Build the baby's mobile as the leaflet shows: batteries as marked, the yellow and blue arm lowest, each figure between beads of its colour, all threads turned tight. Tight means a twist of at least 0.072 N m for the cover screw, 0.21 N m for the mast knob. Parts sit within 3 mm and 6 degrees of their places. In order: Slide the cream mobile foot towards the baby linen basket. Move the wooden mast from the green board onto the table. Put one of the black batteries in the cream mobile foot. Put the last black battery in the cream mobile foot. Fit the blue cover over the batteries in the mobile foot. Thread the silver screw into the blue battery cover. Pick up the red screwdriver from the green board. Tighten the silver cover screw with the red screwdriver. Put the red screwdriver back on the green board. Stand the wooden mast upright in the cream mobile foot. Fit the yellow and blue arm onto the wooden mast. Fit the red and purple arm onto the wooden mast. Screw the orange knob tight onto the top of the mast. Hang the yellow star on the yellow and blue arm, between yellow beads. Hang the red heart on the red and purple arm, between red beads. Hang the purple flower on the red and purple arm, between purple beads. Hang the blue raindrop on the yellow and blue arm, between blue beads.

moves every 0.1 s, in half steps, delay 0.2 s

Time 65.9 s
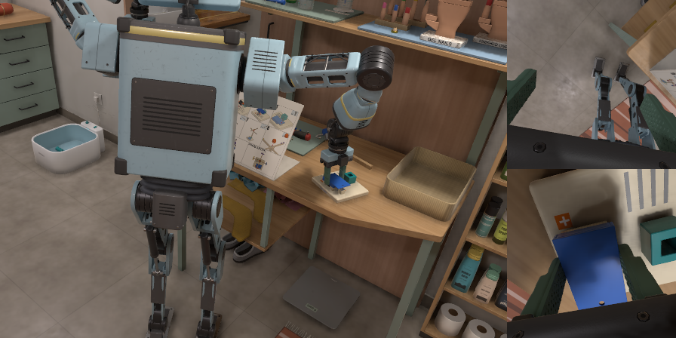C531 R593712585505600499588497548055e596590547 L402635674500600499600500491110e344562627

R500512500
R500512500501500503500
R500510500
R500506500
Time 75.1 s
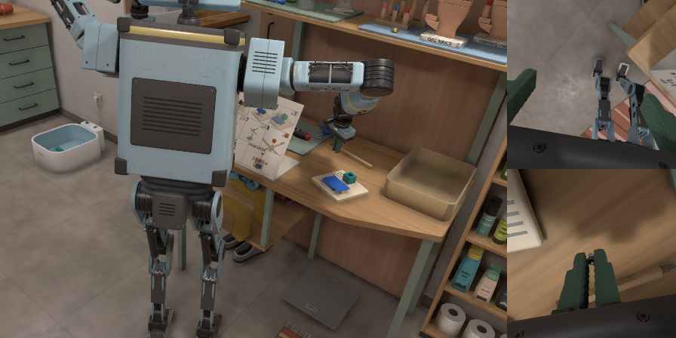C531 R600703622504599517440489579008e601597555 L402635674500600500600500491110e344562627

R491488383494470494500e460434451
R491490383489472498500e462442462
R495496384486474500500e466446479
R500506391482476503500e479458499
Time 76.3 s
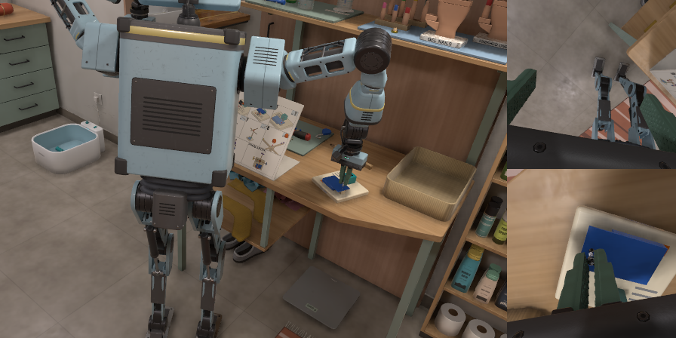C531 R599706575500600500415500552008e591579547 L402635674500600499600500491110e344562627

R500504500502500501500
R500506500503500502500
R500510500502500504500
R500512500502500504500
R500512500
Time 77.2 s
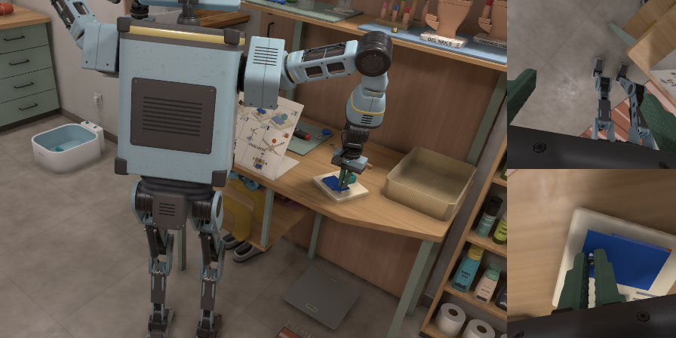C531 R598710575497600502415496552008e593582549 L402635674500600499600500491110e344562627

hold
hold
R500502500
R500504500
R500504500
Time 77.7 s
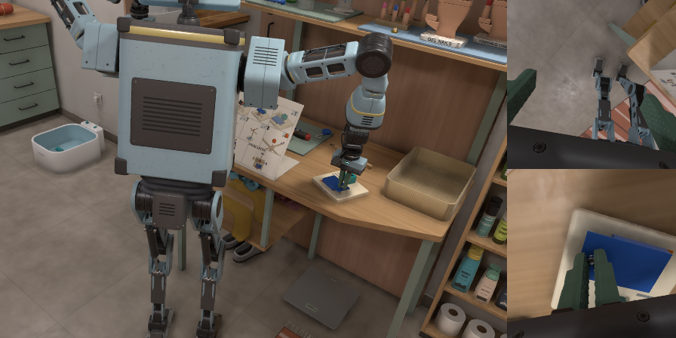C531 R598710575497600503415496552008e594582549 L402635674500600499600500491110e344562627

R500504500500502500500
R500502500498522499500
R500502500497548498500
R500502500497578498500e492516467
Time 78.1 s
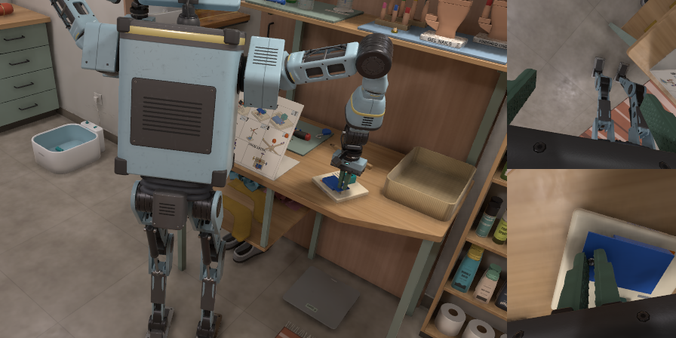C531 R598711575497600502416497554008e594583549 L402635674500600500600500491110e344562627

R500500500498600496500
R500500500499612497500
R500502500500614500500e490520463
R500502500502616501500
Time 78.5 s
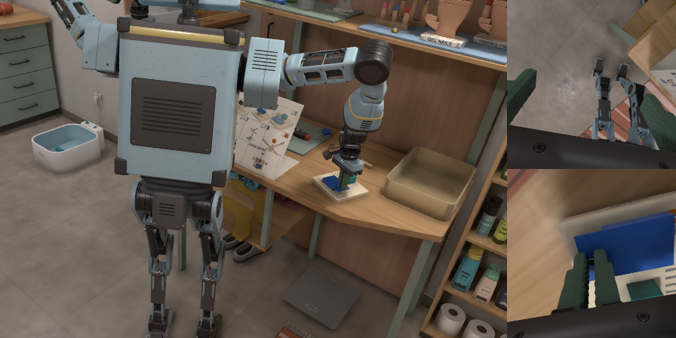C531 R598711575500600500472500596008e592586541 L402635674500600499600500491110e344562627

R500502500503616499500
R501502498503614499500e488522466
R501502498502616501500
R499502497500616500500e487524468
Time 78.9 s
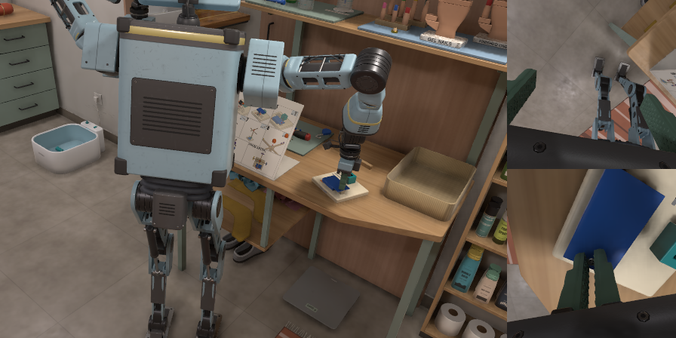C531 R598711575500600500546500589008e590590536 L402635674500600499600500491110e344562627

R499502497500616500500
R499502497502614501500e486526470
R499502497502616501500
R499502497500616500500e485528472
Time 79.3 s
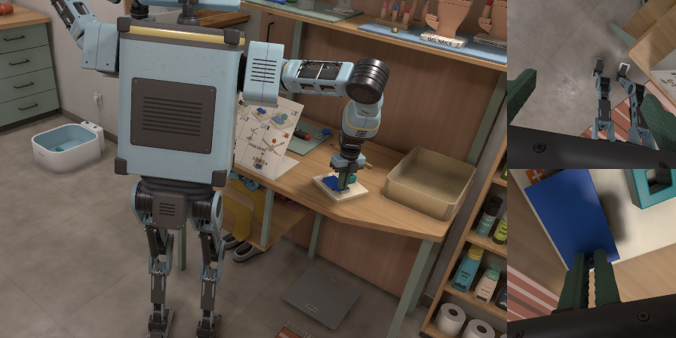C531 R599711575500600500599500514008e587596528 L402635674500600499600500491110e344562627

R499502497500614500500
R498502496500616500500e482530472
R498502496500616500500
R498502496500616500500e483532475
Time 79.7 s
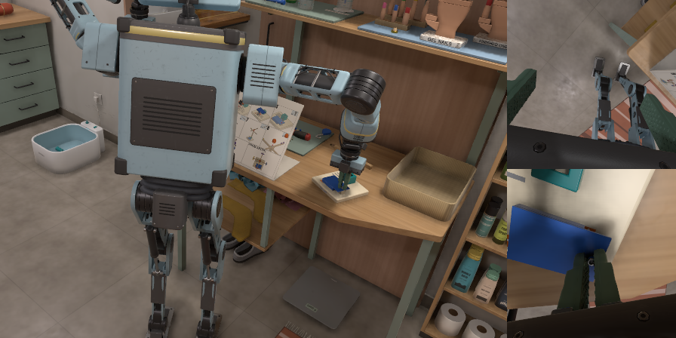C531 R599711575500600500575500434008e583602522 L402635674500600499600500491110e344562627

R498502496500616500500
R498502496500616500500e482534477
R498504496500616500500
R498504496502614501500e478536479
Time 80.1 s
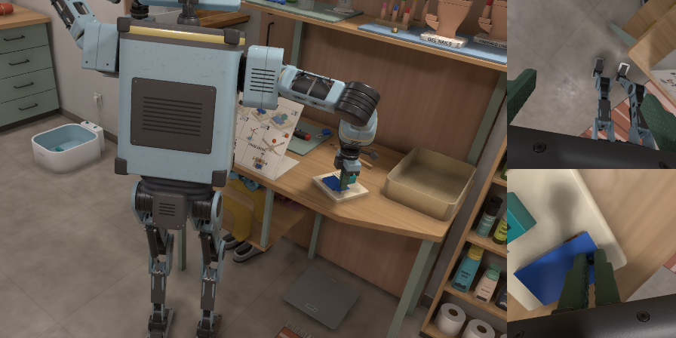C531 R599711575500600500498500400008e580609517 L402635674500600499600500491110e344562627

R498504496502612501500
R497504498500594500500e496506495
R497502498500568500500e515474514
R497502498499538502500
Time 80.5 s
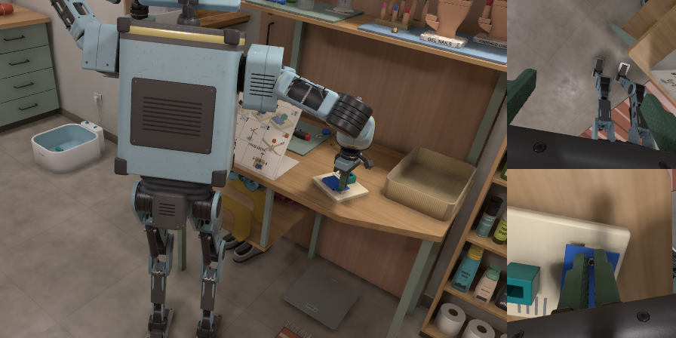C531 R599711575500600501432501426008e576614514 L402635674500600499600500491110e344563627

R497502498499514502500e507488507
hold
hold
R497502498499498502507
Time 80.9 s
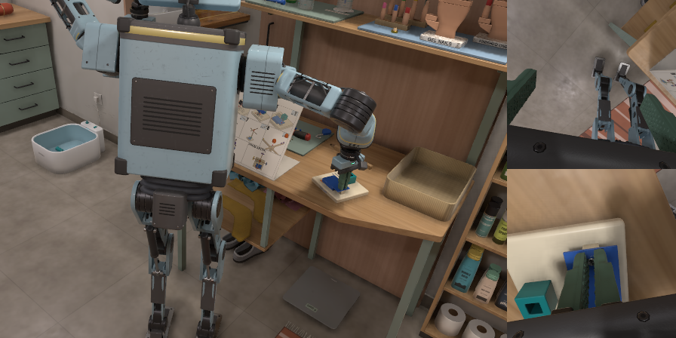C531 R599711575500600500417500445008e578610516 L402635674500600500600500491110e344562627

hold
hold
R500502500
R500502500500496500500
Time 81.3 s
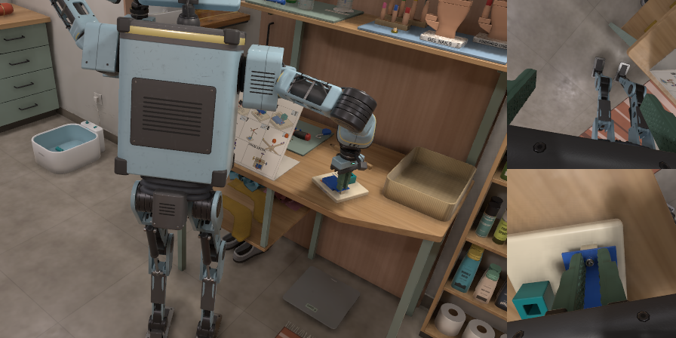C531 R598711575500600500417500445015e579610516 L402635674500600499600500491110e344562627

R502502501500478500500e515472517
R502502501500454500500
R501502498500424500500
R501500498498398499500
R502500497498386499500
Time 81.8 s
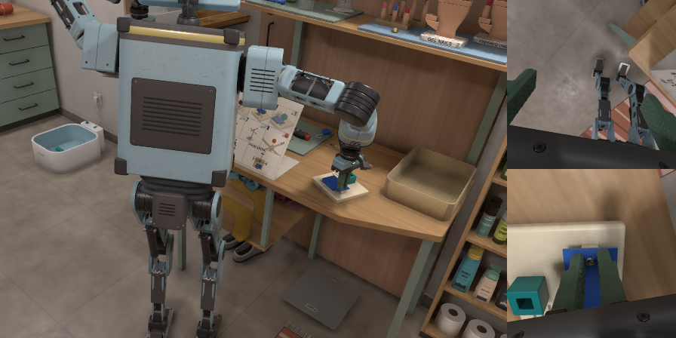C531 R598711575499600500427500432015e581606519 L402635674500600499600500491110e344562627

R502500501500384500500e516472527
R501500503500384500500
R499500502498384499500e515476526
R500500500498384499500
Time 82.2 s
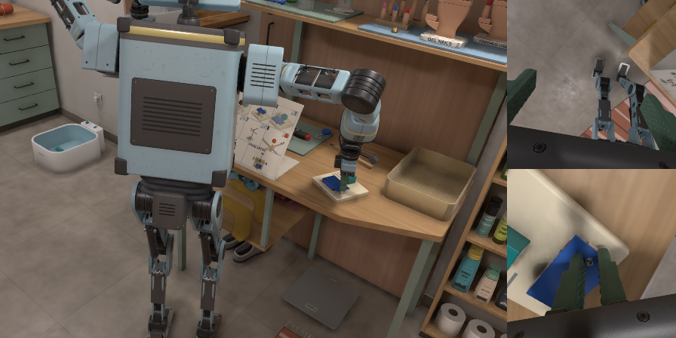C531 R599711575500600500498500400015e585599524 L402635674500600500600500491110e344562627

R500500500499384502500e513478527
R500500500499384502500
R502500501498386499500
R500500500498386499500e512482529
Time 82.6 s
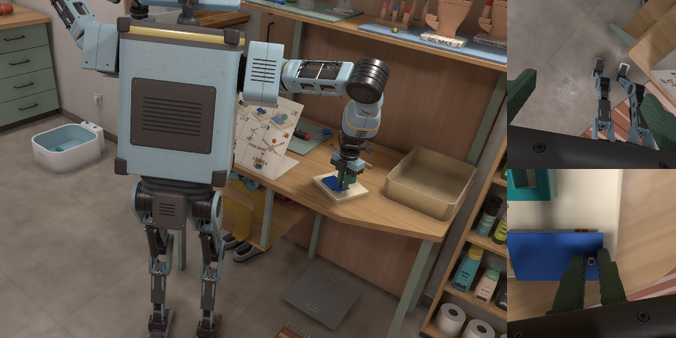C531 R598711575500600500575500433015e588594530 L402635674500600500600500491110e344562627

R500500500499384502500
R500500500499384502500
R500500500498384499500e510484530
R499500502500386500500
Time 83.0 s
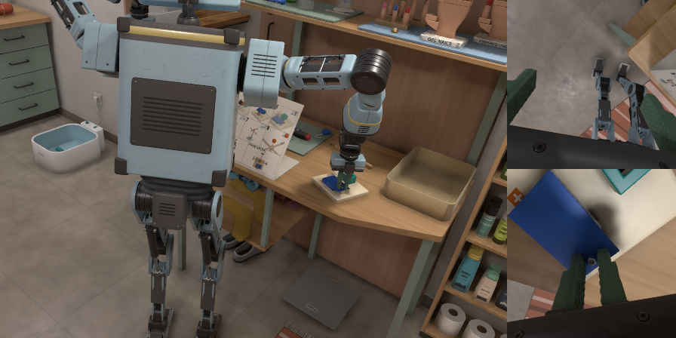C531 R598711575500600500599500513015e591589537 L402635674500600500600500491110e344562627

R500500500500386500500
R500500500498384499500e509484534
R500500500497384501500
R500500500497386501500
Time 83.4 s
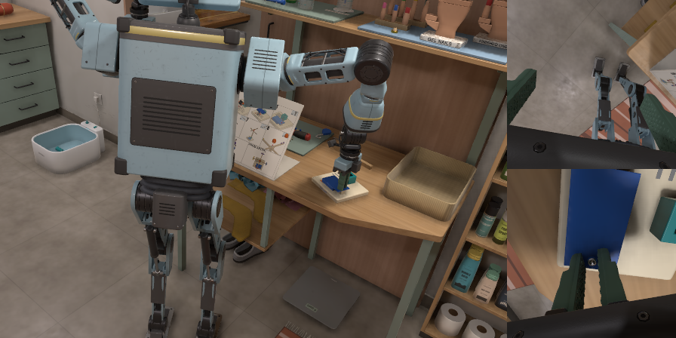C531 R599711575500600500546500589015e594584546 L402635674500600499600500491110e344562627

R500500500498386499500e508488540
R500500500500384500500
R500500500499388502500e507488545
R500500500497406501500
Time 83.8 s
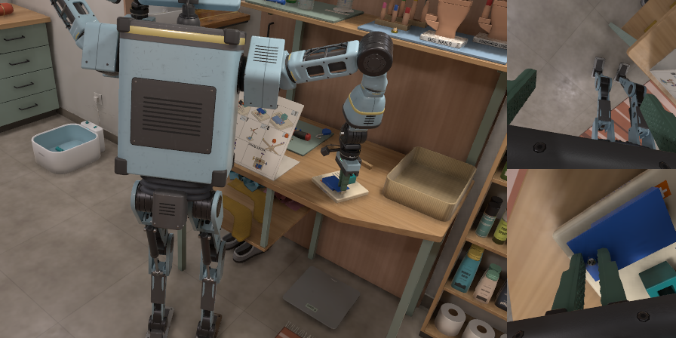C531 R598711575501600500473500596015e595582553 L402635674500600499600500491110e344562627

R500500500500432500496
R500500500500462500500
R500500500500486500497
R500500500
